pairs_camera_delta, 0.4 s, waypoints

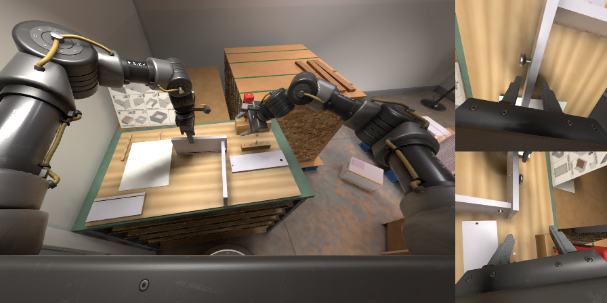R 62 -116 669, -52 20 83, -22 -97 9, 72. L -162 -65 689, 0 62 79, 6 79 -62, 40. Base. Head 0 52. Camera 1514, 0 -61 -79

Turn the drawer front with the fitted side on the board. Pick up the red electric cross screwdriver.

R: position x=+7 y=-19 z=-3 rotation rx=-11.4 ry=+15.4 rz=+31.7 | L: position x=+30 y=-26 z=-49 rotation rx=-0.4 ry=-11.8 rz=-15.3 grip=-4 | base forward=+0 left=+0 turn_left=+0.0
